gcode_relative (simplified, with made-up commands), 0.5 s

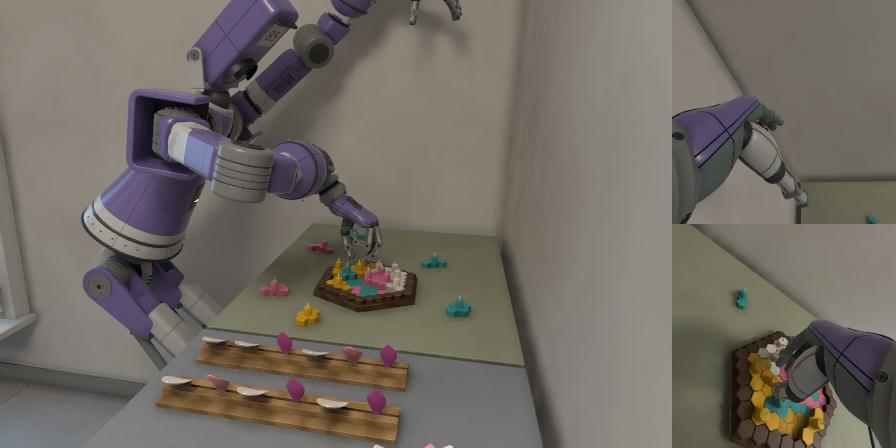R 469 -159 867, -1 0 -100, 99 -17 -1, 22, tips 15 28 124, 24 65 125, 6 65 126, -10 40 64. L 634 136 1399, 22 -21 -95, -96 -22 -18, 96, tips 15 12 123, 21 -106 124, 4 -106 125, -13 -107 122. Base. Camera 507 -1271 1251, -8 96 -27, 100 9 1

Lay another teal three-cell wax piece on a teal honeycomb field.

T1 G91 G1 X-5.8 Y63.9 Z9.6 A0.1 B-0.3 C9.9 S22.5
